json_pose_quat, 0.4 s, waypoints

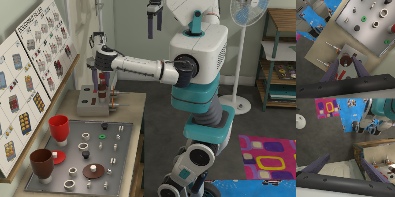R 382 -336 298, 0 0 -100, 0 100 0, 128. L 502 99 151, 0 0 -100, 46 89 0, 56. Base. Camera -351 1618 1128, 31 -79 -52, -93 -37 1
{"right": {"position": [0.382, -0.336, 0.298], "rotation": [0.000, 0.000, -1.000, 0.000], "gripper": 0.128}, "left": {"position": [0.502, 0.099, 0.151], "rotation": [0.002, 0.235, 0.972, 0.002], "gripper": 0.056}, "base": [0.000, 0.000, 0.000]}

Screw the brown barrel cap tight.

{"right": {"position": [0.382, -0.336, 0.297]}, "left": {"rotation": [0.001, -0.179, 0.984, 0.000]}}
